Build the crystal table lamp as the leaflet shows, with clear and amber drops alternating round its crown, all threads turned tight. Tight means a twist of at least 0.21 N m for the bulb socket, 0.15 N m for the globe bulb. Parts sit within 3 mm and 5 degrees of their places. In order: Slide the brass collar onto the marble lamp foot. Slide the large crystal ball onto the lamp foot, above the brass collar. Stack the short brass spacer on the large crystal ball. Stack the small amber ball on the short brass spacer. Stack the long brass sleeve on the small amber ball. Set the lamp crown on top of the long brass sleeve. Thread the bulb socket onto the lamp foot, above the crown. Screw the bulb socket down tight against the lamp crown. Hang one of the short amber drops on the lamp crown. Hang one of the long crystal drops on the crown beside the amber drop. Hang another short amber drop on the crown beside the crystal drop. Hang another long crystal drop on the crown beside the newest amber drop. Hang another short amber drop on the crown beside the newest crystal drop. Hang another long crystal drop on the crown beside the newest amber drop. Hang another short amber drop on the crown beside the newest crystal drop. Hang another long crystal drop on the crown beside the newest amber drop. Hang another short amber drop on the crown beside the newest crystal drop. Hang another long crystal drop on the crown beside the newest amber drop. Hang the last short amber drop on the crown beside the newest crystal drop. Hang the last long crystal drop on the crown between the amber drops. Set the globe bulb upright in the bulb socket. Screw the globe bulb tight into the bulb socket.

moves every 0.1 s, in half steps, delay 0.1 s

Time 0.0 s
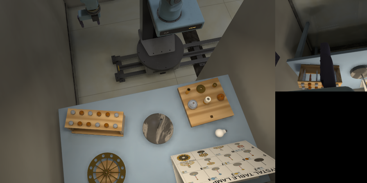C569 R446727432499600499598501521072e511654476

hold
B500496500
B500487500
B500475500
B500463500
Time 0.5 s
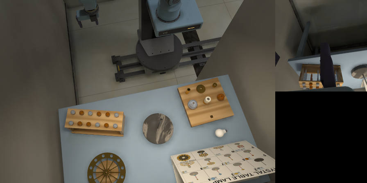C569 R441727431499600499598501521072e505654474

B500453499
B500446499
B500442500
B500440500
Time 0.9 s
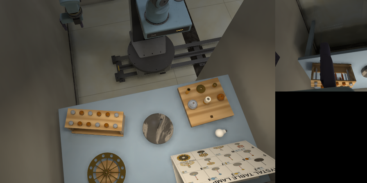C569 R418727426499600499598501521072e483654470

B500440500
B500444499
B500451499
B500460500
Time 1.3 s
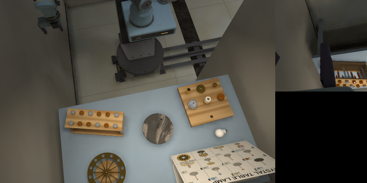C569 R393728421500600499598501521072e459654465

B500471500
B500483500
hold
hold
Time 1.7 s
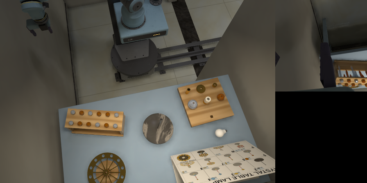C569 R385728420500600499598501521072e450654463

hold
hold
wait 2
R500502500
R500512500e500512500
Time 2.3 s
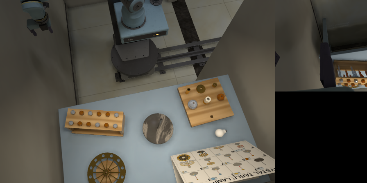C569 R385727420499600499598501521072e450654463

R500528500e500528500
R500542500e500540500
R500550500e497544499
R500552500e497544499
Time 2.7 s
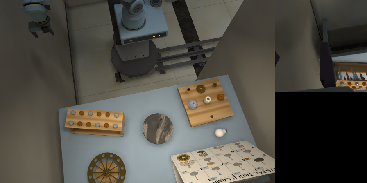C569 R385735420499600499598501521072e450662463

R500544500e500542500
R500540500e500542500
R500538500e500542500
R500532500e503540501
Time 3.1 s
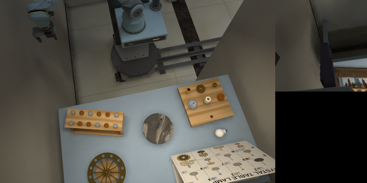C569 R385745420499600499598501521072e450671463

R500516500e503528501
hold
R500500500
hold
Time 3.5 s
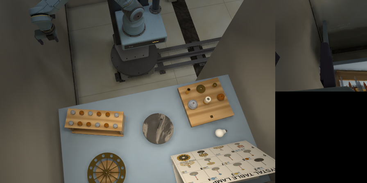C569 R385748420499600499598501521072e450675463

hold
R523504493497510499500
R547506487496522500493
R566508481495530498500
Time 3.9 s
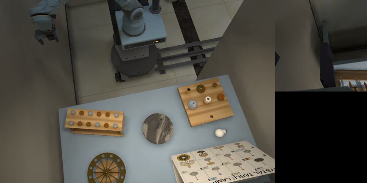C569 R388749419500600498599500515072e454673464

R575510478494534496500
R581510475494536496500
R581510477494536496500
R579512476494536496500
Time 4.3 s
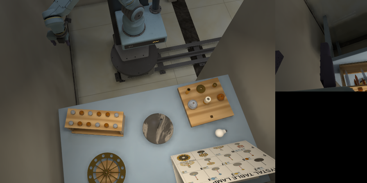C569 R405751414501600493599498489065e464669466

R581510475494536496500
R581510475493538494500
R581510475493538494500
R579510476493536494500
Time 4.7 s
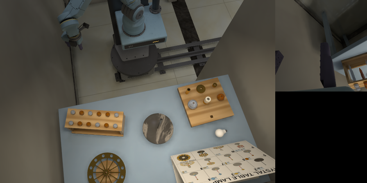C569 R423753409502599488592493462065e472667469

R581510475493536494500
R581510475495536493500
R581512475494536492500
R581510477494536492500
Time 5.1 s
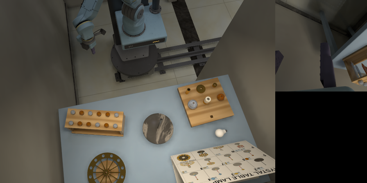C569 R441755403503598483578487439065e479665471

R580510478494536492500
R579510476494536490500
R579510476494534490500
R581510475495536489500
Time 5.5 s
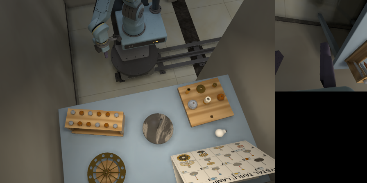C569 R458758398504597477557479421065e483664473

R579510476495536489500
R579512476495534489500
R581510477495534487500
R581510477495536487500
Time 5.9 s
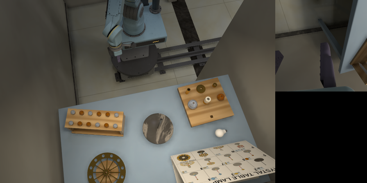C569 R476760393506596472532472410065e486664472

R579510476495536487500
R581510475495534487500
R581512475495536487500
R581510475496536486500
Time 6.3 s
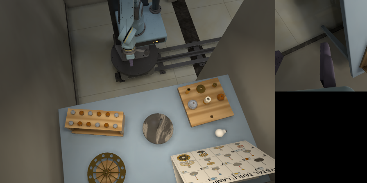C569 R494762388507594467504466406065e489665468

R579510476496534484500
R580510478494534485500
R580510478496534484500
R581512475496534484500
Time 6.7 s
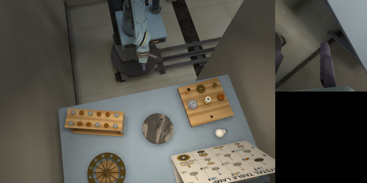C569 R512765383508592461475464410065e494667462

R578510474496534484500e533510469
R581510477495534483500
R579510476495534483500
R581510477495534483500
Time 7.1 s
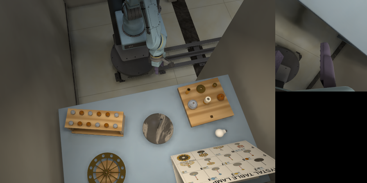C569 R530767377509590457449467421065e504669456

R577510477495532483500
R571510479495528483500
R564510482498526484500
R566508481498526484500
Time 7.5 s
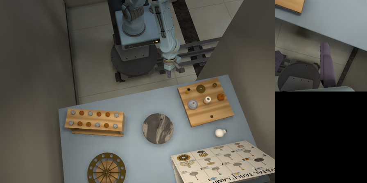C569 R546769373510587452428473436065e517673453

R573508478495528483500
R579508476494530481500
R580508478496530480500
R579510476495532478500
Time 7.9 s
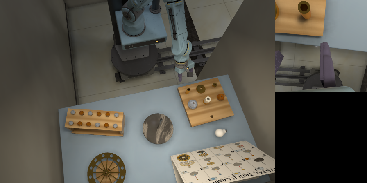C569 R563771368511585448412483455065e537681456

R579510476495530478500
R576510479496526480500
R560508484498522484500
R538504488498514490500
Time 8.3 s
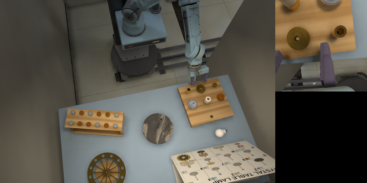C569 R579773363512582444403497475065e554692459

R517502495
hold
hold
R497520497e509510496
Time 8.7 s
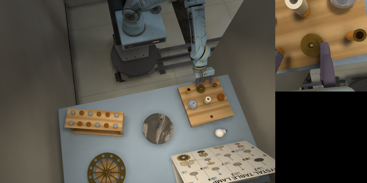C569 R583774362512581443402500479065e557694460

R493540494e517520489
R494548492e515524485
R497542493499500498500e513522484
R501540491e514522486
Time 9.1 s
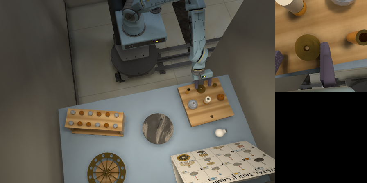C569 R582782361512581443402500479065e560699457

R503532492e514520488
R506520498
R509506501
R507500501
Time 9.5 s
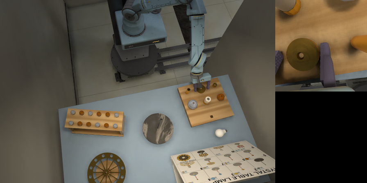C569 R583787360513581443402501479065e563702455

hold
hold
R500500500500500500460
R500500500500500500460
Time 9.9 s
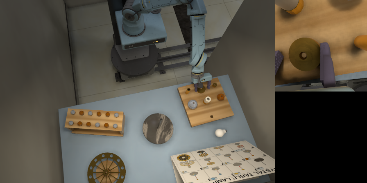C569 R583787360513581443402501479064e563702456

R500500500500500500460
R500500500500500500460
R500500500500500500490
R500500500500500500490
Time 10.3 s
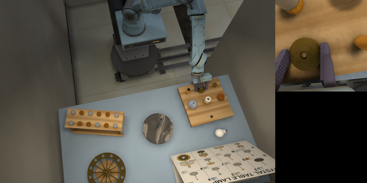C569 R583787360513581443402501479050e563702456

R500500500500500500490
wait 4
R498484501e511504517
R497464499e513504525
R490446491e498490516
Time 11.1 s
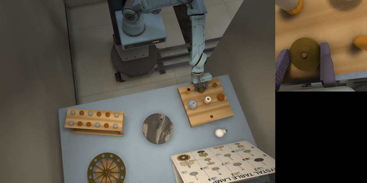C569 R583785360513581443402501479050e565702459

R478436479e482478503
R462430466500498500500e469470487
R446430453
R436432444500496500500
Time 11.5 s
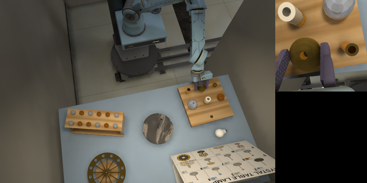C569 R577771354513581443402500478050e559697456

R434436441
R432442440500498500500
R432444440500498500500
R430448440500496500500
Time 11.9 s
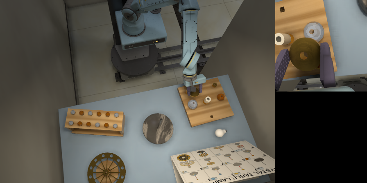C569 R562757341514581443403500476050e548693447

R432448440
R428448437500498500500
R429450438500498500500
R427448439499496498500
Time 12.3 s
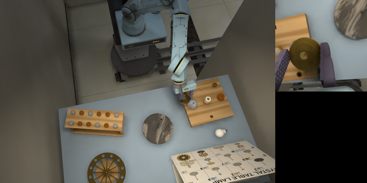C569 R547746328515581444403500474050e538693435

R428448441
R428450441500498500500e440514443
R436454444
R447462455498498501500
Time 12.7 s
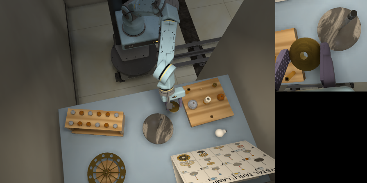C569 R531734314516581444404500472050e526696423

R464476471
R483488485500498500500
R496496495
hold
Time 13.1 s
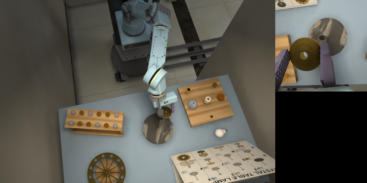C569 R524730309517581444404500471050e521698418

hold
hold
R500500500
R494500492
R485502478
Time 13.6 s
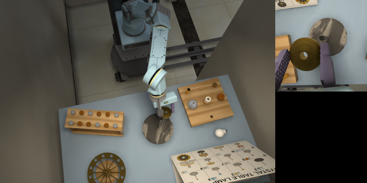C569 R524730308517581444404500471050e521699417

R478504468
R478504468
R484506476
R491512489
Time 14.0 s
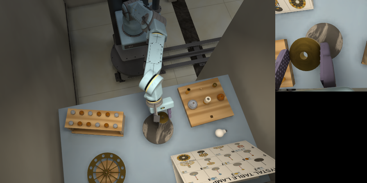C569 R520730302517581444404500471050e516704411

R499516498
R501516502
R500518500
R500518500
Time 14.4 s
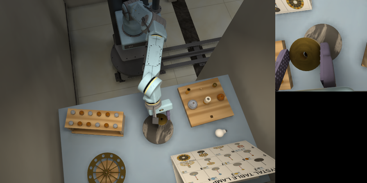C569 R519734302517581444404500471050e517704411

R500514500
hold
hold
hold
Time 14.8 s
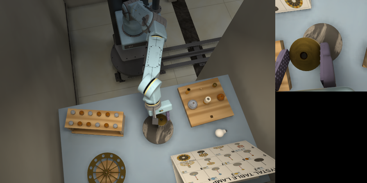C569 R519736302517581444404500471050e517704411

R500520500
R500542500
R500572500
R501582497
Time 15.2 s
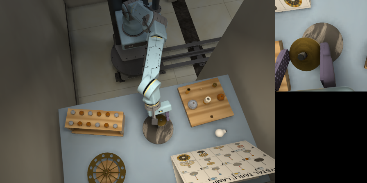C569 R520744302517581444404500471050e519705411

R499578498
R500582500
R500582500
R500580500
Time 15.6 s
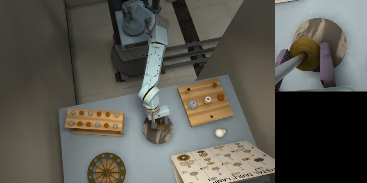C569 R520762302517581444404500471050e521708410

R498582501
R498578501
R500566500
R500552500
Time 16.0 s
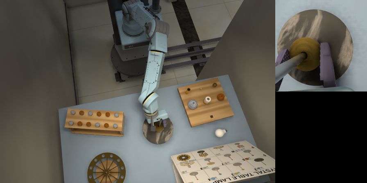C569 R520779302517581444404500471050e522712407

R498538501
R500526500
R500512500
hold
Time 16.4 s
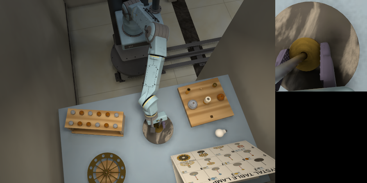C569 R520785302517581444404500471050e521714406

hold
R502500516
R507500532
R511502547
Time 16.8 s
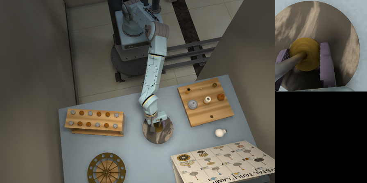C569 R520785304516580442404500473050e522712407

R513500557
R516500558
R517500556
R517500558
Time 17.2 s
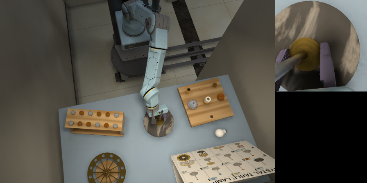C569 R522785315516580443404499472050e523704414

R515500557
R515500557
R517500556
R514500550
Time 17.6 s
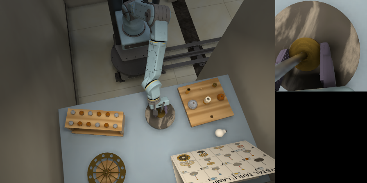C569 R524785325516580443404499472050e522696420

R512500540
R509500531
R507500523
R508500518
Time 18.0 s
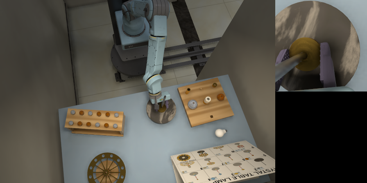C569 R525785331516581443404499472050e521693423

R507500517
R507500517
R505502513502496499514
hold
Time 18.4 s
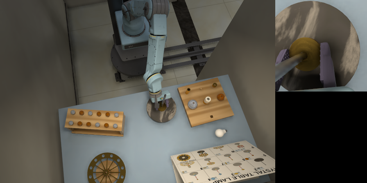C569 R526785332516580443404499472053e520692424

hold
R507500501502498499500
hold
hold
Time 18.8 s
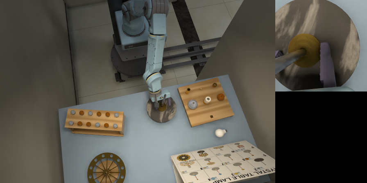C569 R525785333516581443404499472064e520692424

R500494511
R492486523
R488474540
R492468553502496499503
